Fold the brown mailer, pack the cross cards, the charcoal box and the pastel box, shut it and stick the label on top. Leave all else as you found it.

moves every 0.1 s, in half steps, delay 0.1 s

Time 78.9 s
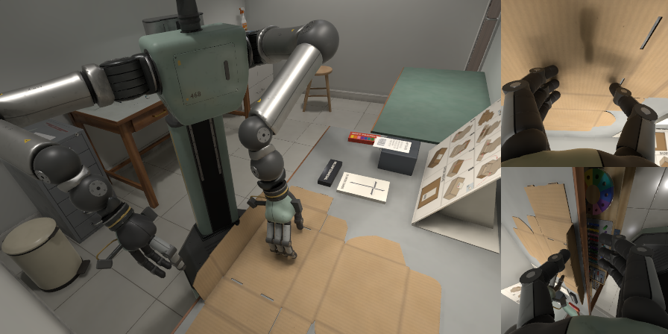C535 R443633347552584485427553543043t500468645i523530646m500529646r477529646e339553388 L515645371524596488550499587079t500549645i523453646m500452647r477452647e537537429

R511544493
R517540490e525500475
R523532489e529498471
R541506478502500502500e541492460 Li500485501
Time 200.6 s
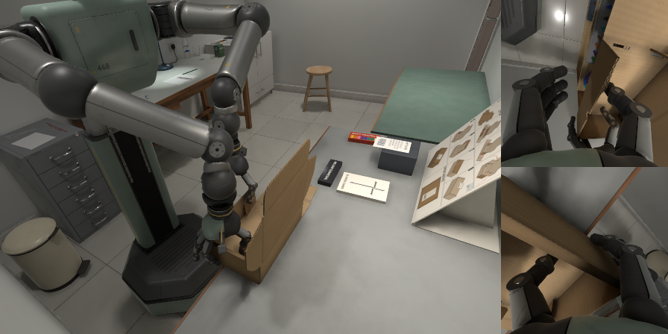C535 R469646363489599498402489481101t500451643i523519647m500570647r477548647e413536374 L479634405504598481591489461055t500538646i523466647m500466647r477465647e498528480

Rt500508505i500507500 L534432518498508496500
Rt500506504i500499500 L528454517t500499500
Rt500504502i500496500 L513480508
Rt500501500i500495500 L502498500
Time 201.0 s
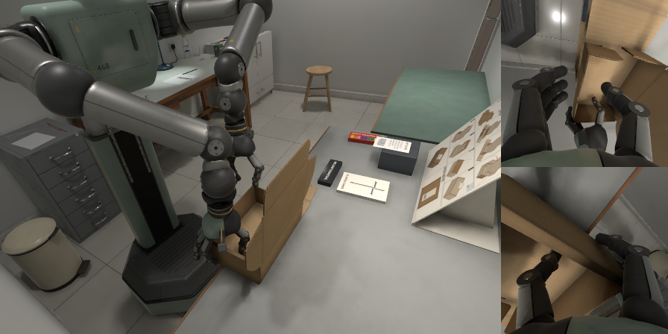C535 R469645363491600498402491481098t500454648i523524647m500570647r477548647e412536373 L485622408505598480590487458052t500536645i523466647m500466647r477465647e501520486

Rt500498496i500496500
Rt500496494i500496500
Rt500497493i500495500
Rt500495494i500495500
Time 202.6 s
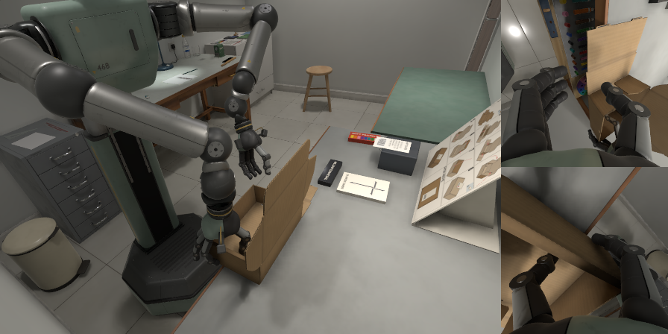C535 R469646363490599498402490481102t500450643i523519647m500570647r477548647e412536373 L496640440531584456563447443052t500536645i523466647m500466647r477465647e508533527

Rt500496501 L486550539482504480500e470580573
Rt500502504 L488544533482502482500e470568553
Rt500508506i500501500 L495528524487502488500e479546528
L499510508
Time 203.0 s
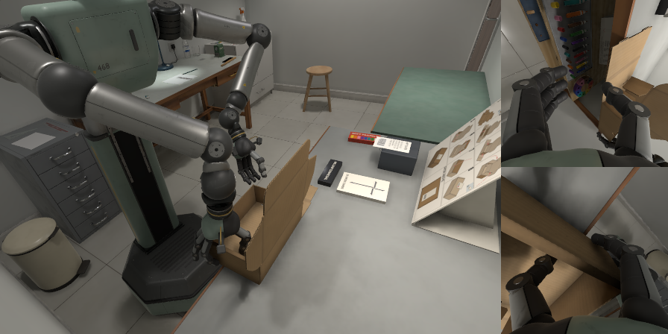C535 R468646363489599498402489481102t500449643i523519647m500570647r477548647e413536374 L494650449540574446554433449052t500536645i523466647m500466647r477465647e502550543

Rt500508505
Rt500508504i500499499
Rt500505503
Rt500502501i500496498
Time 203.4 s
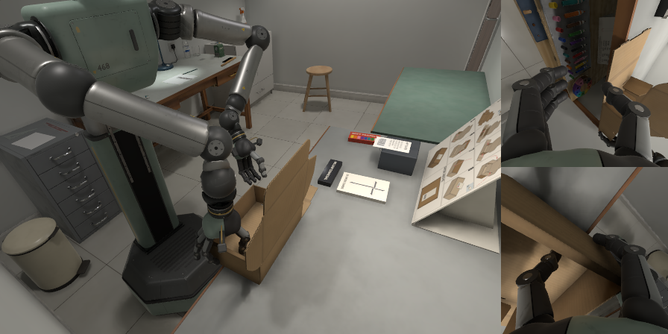C535 R469645363491600498402491481098t500454647i523521647m500570647r477548647e412536373 L494651449541573445553432449052t500536645i523466647m500466647r477465647e501552544

Rt500499498i500494498
Rt500496495i500493498 L496500496
Rt500496494i500493498
hold
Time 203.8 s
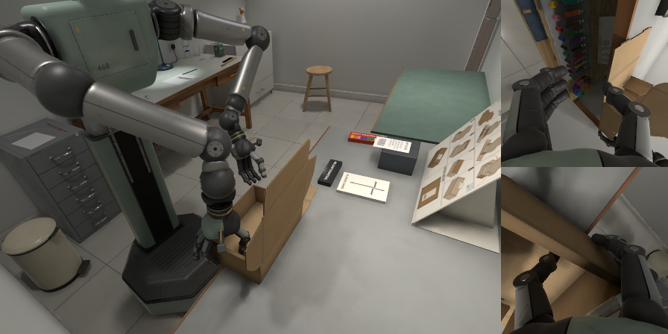C535 R469646363490600498402490481101t500451645i523519646m500570647r477548647e412536373 L494651449541573445553432450052t500536645i523466647m500466647r477465647e501553544

hold
Rt500502504i500503502
Rt500506506i500506503 Lt500514499i500510500m500485500r500487500
Ri500507503
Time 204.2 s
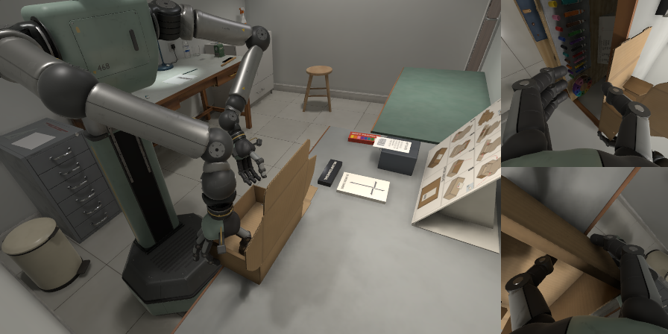C535 R469646363489599498402489481102t500450643i523518646m500570647r477548647e413536374 L494651449541573445553432450053t500536645i523466647m500465647r477465647e501553544

Rt500507505i500507502 Li500510500m500484500
Rt500506504i500500499 Li500508500m500488500
Rt500504503i500497498 Lt500502500m500490500
Rt500501500i500496498 Lm500492500
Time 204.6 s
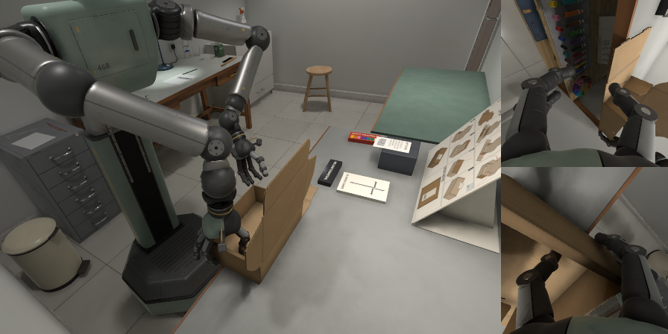C535 R469645363491600498402490481098t500453648i523523648m500570647r477548647e412536373 L494651449541573444553432450084t500549645i523478647m500446647r477453647e501553544

Rt500498497i500497499 Lm500493500
Rt500496494i500496499 Lm500493500
Rt500497493i500494499 Lm500494500
Rt500495493i500494499 Lm500494499
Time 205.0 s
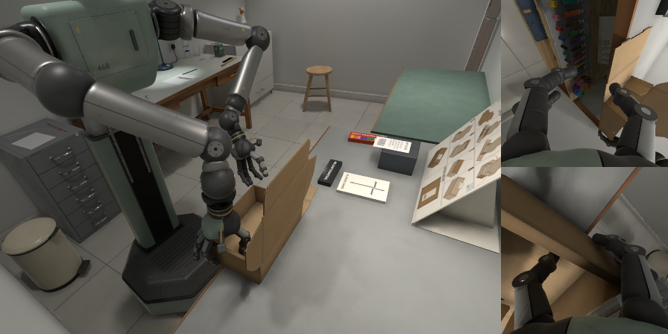C535 R469646363490600498402490481101t500451644i523520646m500570647r477548647e412536373 L494651449541573445553432450094t500549645i523480647m500437647r477453647e501553544

Rt500496497 Lm500495499
Rt500498502i500497500
Rt500508506i500500501
Ri500503501
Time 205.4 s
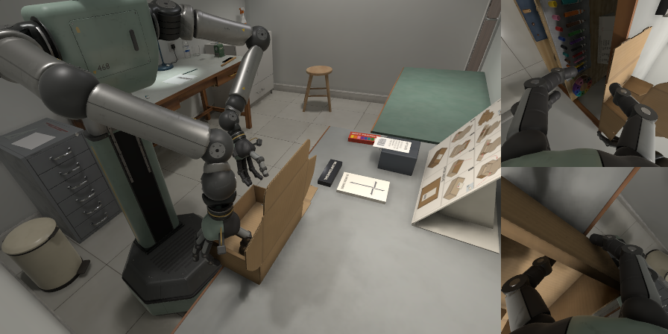C535 R468646363489599498402489481103t500448640i523517646m500570647r477548647e413537374 L494651449541573445553432450099t500549645i523480647m500432647r477453647e501553544

Rt500508505i500505500
L498500500
hold
Rt500497500i500497499
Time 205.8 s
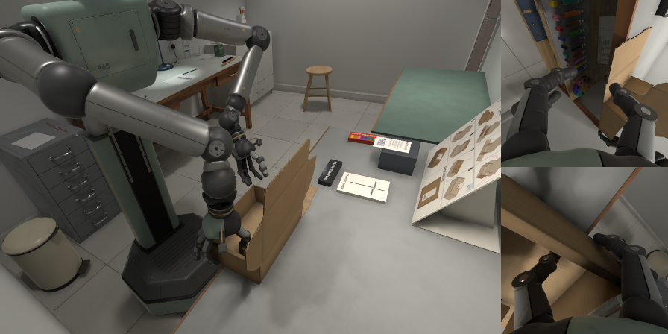C535 R469646363490599498402490481099t500453645i523522647m500570647r477548647e413536374 L494651449541573445553432450100t500549645i523480647m500432647r477453647e501553544

Rt500495500
Rt500494500i500498500
Rt500494500i500498500 L498502500500500498500
R492516503i500499500 L498520502493498489500e487540492
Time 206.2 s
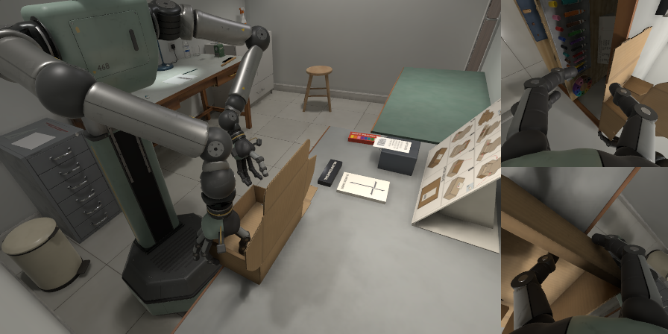C535 R469646363490599498402490481101t500450645i523520647m500570647r477548647e412536373 L494651449541572444553432450100t500549645i523480647m500432647r477453647e501553544

R492518503t500496500 L495544506488496479500e472580485
Rt500497501 L497558508485496472500e456604479
R492518503 L502564504482496468500e440616477
Rt500498502 L512564497478496467500e435608472
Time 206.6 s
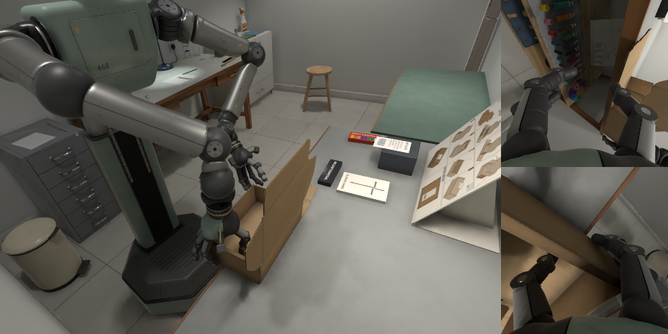C535 R469646363490600498402490481102t500450644i523519647m500570647r477548647e412536373 L493660450552561440543421457100t500549645i523480647m500431646r477453647e496566541

Rt500498502i500501500 L530560483475496471500
L546540469480498480500
L553518462
L544484469
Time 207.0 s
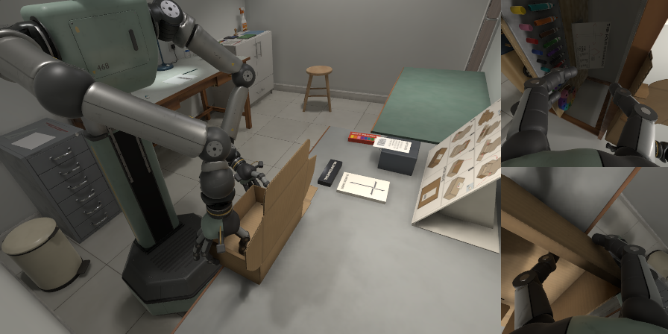C535 R469646363491600498402491481100t500451646i523520647m500570647r477548647e412536373 L501671445562541433528409470100t500549645i523480647m500431646r477453647e484584534

R490520503i500499500 L520448484502500504500
Rt500495499i500498500 L501426494503500510500
Rt500494499i500497500 L493420495503500512500e539438533
Rt500494498i500496499 L489420489504500517500t500501500
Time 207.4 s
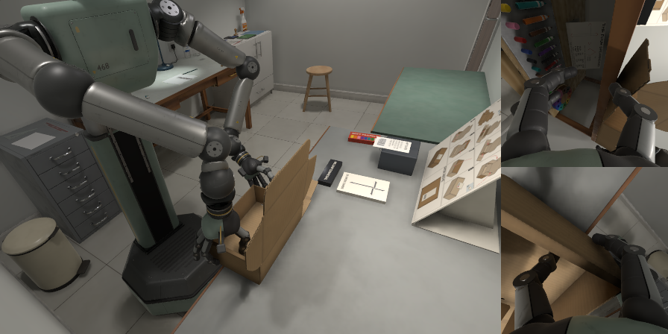C535 R469646363491600498402491481100t500451645i523520647m500570647r477548647e412536373 L505660442560545434532411469099t500548645i523480647m500431646r477453647e489578536

Rt500494498 L484424480504500519500t500502500
Rt500494499 L481426470503498523500t500504500
Rt500496501i500499500 L478428461505496527500t500505500
Rt500500503i500501500 L479440455507496527500t500505500
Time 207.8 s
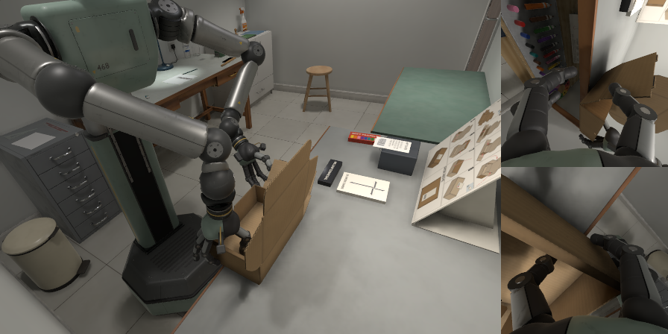C535 R469646363490600498402490482103t500449643i523517646m500570647r477548647e412536373 L500642437552557436548419467100t500549645i523480647m500431646r477453647e497563543

Rt500505504i500502500 L481452454507494527500t500505500
Rt500508504 L485460458507494527500
Rt500508504i500501500 L484468460507494527500t500502500
Rt500505503 L484474460507494529500t500499500
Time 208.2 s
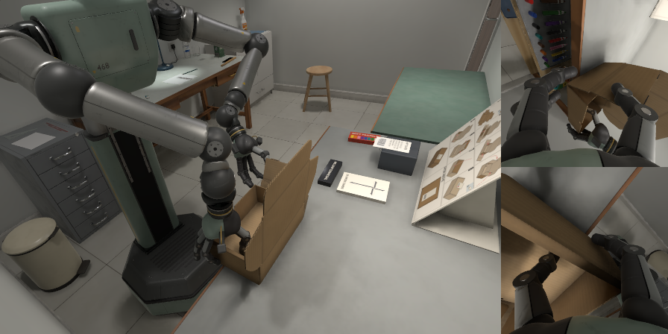C535 R469646363491600498402491481100t500452646i523520646m500570647r477548647e412536373 L497634429544567440562429467104t500553645i523480647m500431646r477453647e499558541

Rt500502502 L487478458509494527500t500496500
Rt500499499i500499500 L491482457509494523500t500493500
Rt500496497i500498500 L501488454513494514500t500492499
Rt500495495i500497500 L511492453517494506500t500493499
